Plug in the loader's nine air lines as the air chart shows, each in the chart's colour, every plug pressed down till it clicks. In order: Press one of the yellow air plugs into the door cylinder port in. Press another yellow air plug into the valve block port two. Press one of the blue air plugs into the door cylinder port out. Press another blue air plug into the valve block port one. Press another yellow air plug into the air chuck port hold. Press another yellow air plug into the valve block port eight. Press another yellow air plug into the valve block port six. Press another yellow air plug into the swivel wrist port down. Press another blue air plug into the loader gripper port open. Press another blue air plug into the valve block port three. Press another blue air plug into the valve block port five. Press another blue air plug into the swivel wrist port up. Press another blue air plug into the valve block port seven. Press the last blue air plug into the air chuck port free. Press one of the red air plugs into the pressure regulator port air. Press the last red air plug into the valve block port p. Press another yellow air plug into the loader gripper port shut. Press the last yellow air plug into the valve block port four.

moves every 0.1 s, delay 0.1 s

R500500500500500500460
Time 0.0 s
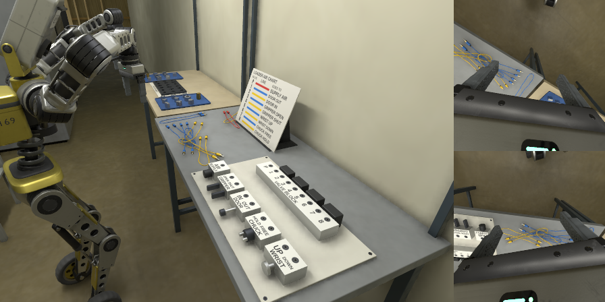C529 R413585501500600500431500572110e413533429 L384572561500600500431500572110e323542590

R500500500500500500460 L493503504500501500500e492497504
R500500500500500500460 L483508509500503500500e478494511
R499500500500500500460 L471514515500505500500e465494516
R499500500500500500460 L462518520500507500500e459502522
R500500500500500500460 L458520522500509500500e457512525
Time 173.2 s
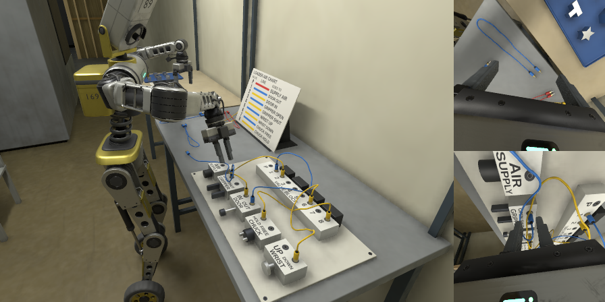C529 R499627460526591467582497557026e464558412 L439610635500600500553500585110e370572644

R478489529517502508500
R477495530517502508496
R476500531517502509500
R476502531517503509500
R476504531517503509500
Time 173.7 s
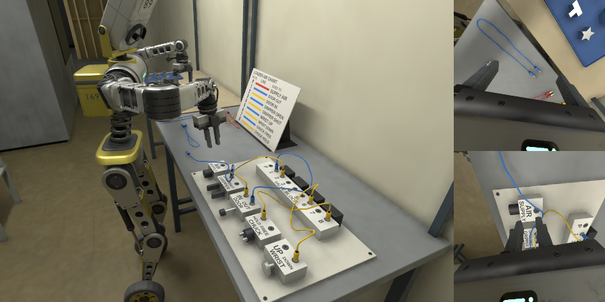C529 R486622478509600500585492552024e461558409 L439610635500600500553500585110e370572644

R476506531517502509500
R477507531517501509500
R477507530516502510500e500508498
R476508530516502510500e501508500
R476510530516502510500
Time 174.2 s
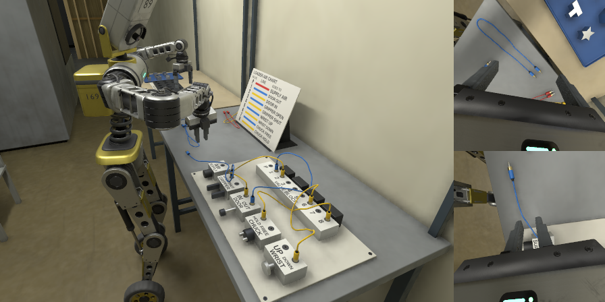C529 R474624493494596527588492546024e461562408 L439610635500600500553500585110e370571644

R477511530516502510500
R478512529516501510500
R478516528516501510500
R480520525516502510500
R485522519514501509500
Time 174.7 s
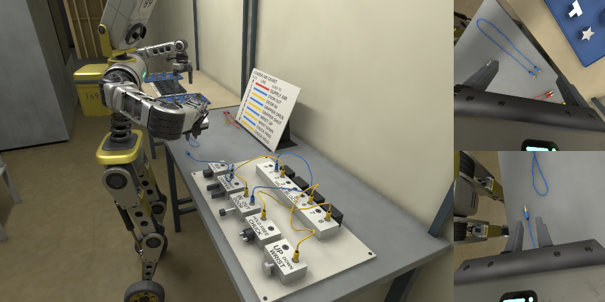C529 R461631510478581555591496542024e462571410 L439610635500600500553500585110e369571644

R490523513511501507500
R494522507507501505500
R498519502
R500511500501500500500
hold
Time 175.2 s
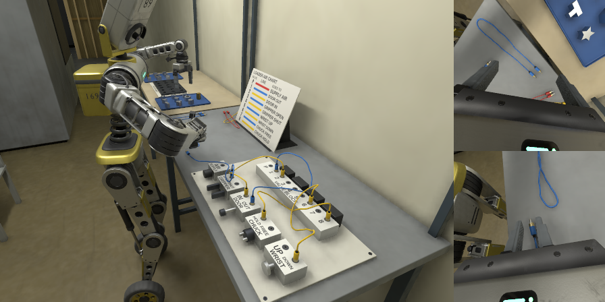C529 R456643516471567568592500539024e461582411 L439610635500600500553500585110e369571644

hold
R500500500
R500502500500499500500
R500512501500495500500
R500522501500493500500e508510512
R500521501500495500500
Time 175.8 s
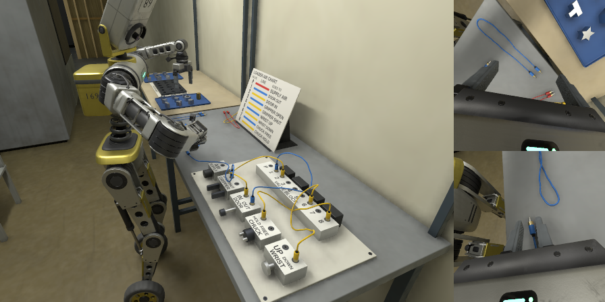C529 R456647516468567567590500544024e463585414 L439610635500600500553500585110e369571644

R500514500500498500500
R499508499
hold
hold
R500502500499500500476
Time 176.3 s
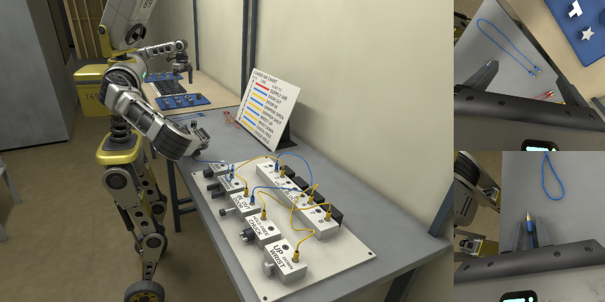C529 R456652516466567566588499547024e463587415 L439610635500600500553500585110e370572644

hold
hold
hold
R500501500
R500494500
R501484500
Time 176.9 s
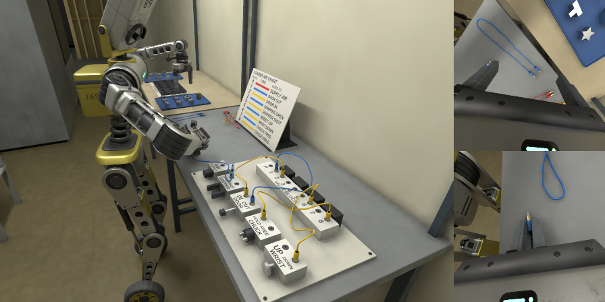C529 R456652516465567566588500547012e463587415 L439610635500600500553500585110e370572644

R502470497
R503463494
R502474496
hold
hold
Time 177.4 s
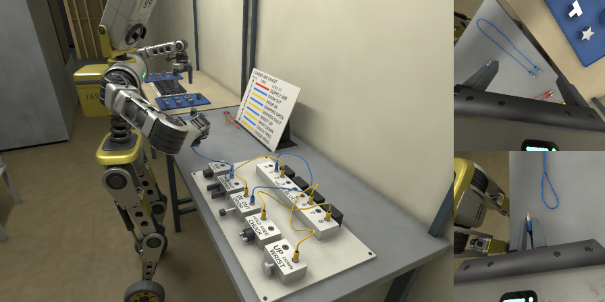C529 R457638515466567566589500547012e462580411 L439610635500600500553500585110e370572644

hold
R504489497500499496500
R510477494500498492500
R517469491499497488500
R523466489498496484500
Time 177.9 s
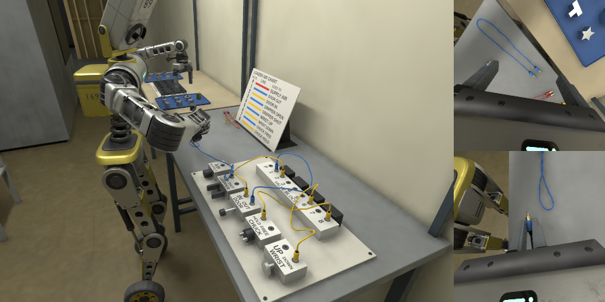C529 R460632513470570565587493548012e461577409 L439610635500600500553500585110e370572644

R528468486498495483500
R531473483497495483500e493481493
R535478481497495483500
R537483481496494483500
R539487480496494484500
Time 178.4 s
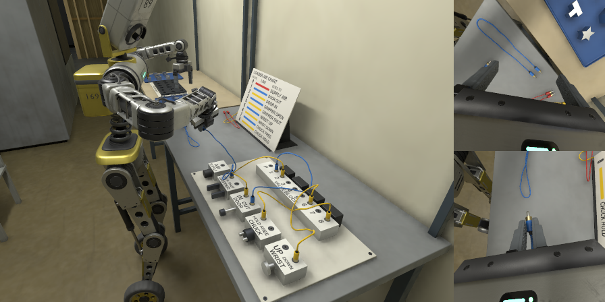C529 R477617504489580559576468557012e456567405 L439610635500600500553500585110e370572644

R540489480495495484500
R540491479494495484500
R539493478494494484500
R539493476494494484500
R538494475493494484500
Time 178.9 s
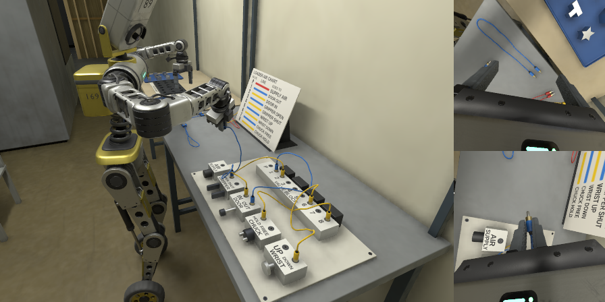C529 R499611492508586550557455569012e455565404 L439610635500600500553500585110e370572644

R537494474492494485500e499493500
R537494473492494485500
R537494472491494485500
R535495471491494486500
R534495471490493487500
